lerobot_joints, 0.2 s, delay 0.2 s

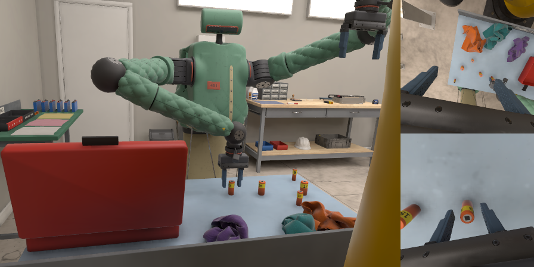R joints 92 34 -118 124 75 -67 93, 567 -62 46, 0 0 -100, -2 -100 0, 52. L joints 122 42 -103 91 113 -98 48, 806 237 552, 0 0 -100, 0 -100 0, 110. Torso joints 756. Base. Camera 1623 -450 504, -95 23 -22, 22 97 4
{"right_j1.pos": 91.5, "right_j2.pos": 34.4, "right_j3.pos": -117.5, "right_j4.pos": 123.6, "right_j5.pos": 75.1, "right_j6.pos": -67.3, "right_j7.pos": 92.9, "right_grip.pos": 47, "left_j1.pos": 121.6, "left_j2.pos": 42.2, "left_j3.pos": -102.8, "left_j4.pos": 91.2, "left_j5.pos": 112.9, "left_j6.pos": -98.1, "left_j7.pos": 48.1, "left_grip.pos": 100, "t1.pos": 756.4, "forward.pos": 0.0, "left.pos": 0.0, "turn_left.pos": 0.0}

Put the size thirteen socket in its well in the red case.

{"right_j1.pos": 91.5, "right_j2.pos": 34.4, "right_j3.pos": -117.6, "right_j4.pos": 123.5, "right_j5.pos": 75.2, "right_j6.pos": -67.3, "right_j7.pos": 92.9, "right_grip.pos": 13, "left_j1.pos": 121.6, "left_j2.pos": 42.2, "left_j3.pos": -102.8, "left_j4.pos": 91.2, "left_j5.pos": 112.9, "left_j6.pos": -98.1, "left_j7.pos": 48.1, "left_grip.pos": 100, "t1.pos": 756.4, "forward.pos": 0.0, "left.pos": 0.0, "turn_left.pos": 0.0}
